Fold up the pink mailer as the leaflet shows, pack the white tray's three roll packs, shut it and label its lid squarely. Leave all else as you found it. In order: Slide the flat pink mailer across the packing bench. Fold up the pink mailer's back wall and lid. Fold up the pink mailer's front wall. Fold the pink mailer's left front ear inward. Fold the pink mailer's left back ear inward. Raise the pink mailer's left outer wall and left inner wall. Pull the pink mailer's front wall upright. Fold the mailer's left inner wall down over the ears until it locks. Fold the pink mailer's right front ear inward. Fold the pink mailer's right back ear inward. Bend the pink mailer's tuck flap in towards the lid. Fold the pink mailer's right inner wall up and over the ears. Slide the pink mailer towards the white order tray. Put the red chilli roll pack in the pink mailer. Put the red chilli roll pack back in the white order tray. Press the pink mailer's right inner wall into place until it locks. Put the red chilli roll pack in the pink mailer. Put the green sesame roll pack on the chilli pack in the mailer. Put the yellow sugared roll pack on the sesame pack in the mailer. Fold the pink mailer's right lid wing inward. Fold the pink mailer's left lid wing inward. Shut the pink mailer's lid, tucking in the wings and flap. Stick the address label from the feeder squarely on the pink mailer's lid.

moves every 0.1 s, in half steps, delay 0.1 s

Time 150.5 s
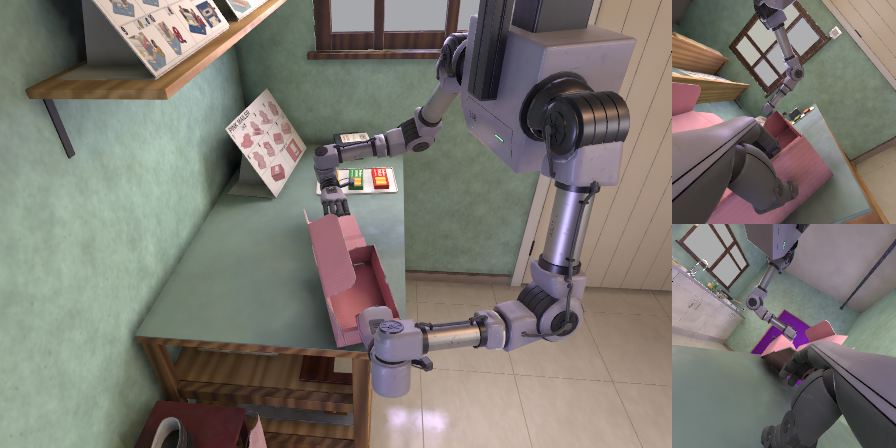C535 R498698531511579439514438423062t515508624i524585625m505585625r486585621l464586610e559643577 L517698428493583555506556417013t515470624i521442626m505443625r488444621l470443609e594655399

Rm500501500 Lt500505500i501493499m500491500r499490500l498490500
Lt500501500r500494500
Rm500500501 Lt500498500r500499500l499497500
L500502502492500497500t500501500i500497500m500496500r500496500l499496500
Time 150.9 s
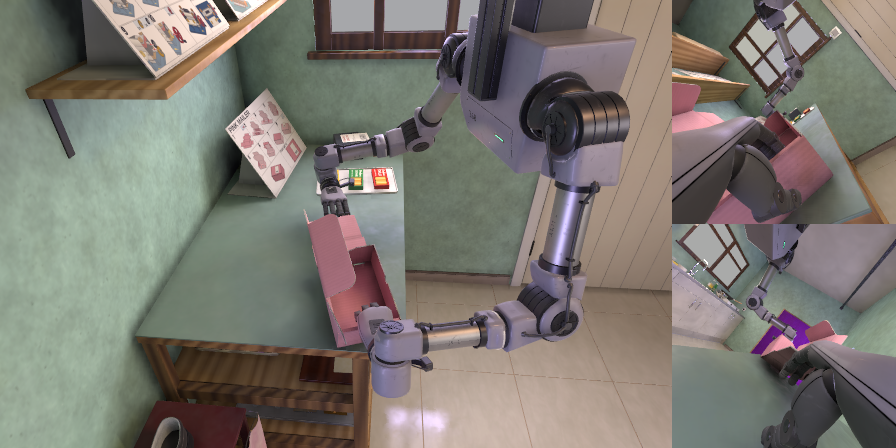C535 R498698531511579439514438423063t515508624i524585625m505586625r486585621l464586610e559643577 L516698428493583555506556417033t515478624i523430625m505431625r487430621l467430609e594655399

L502504504478498496500t500505500i501494500m500493500r499494500l499494500
L501504508468494495500
L501506510466494494500
L501506510466494494500r500499500
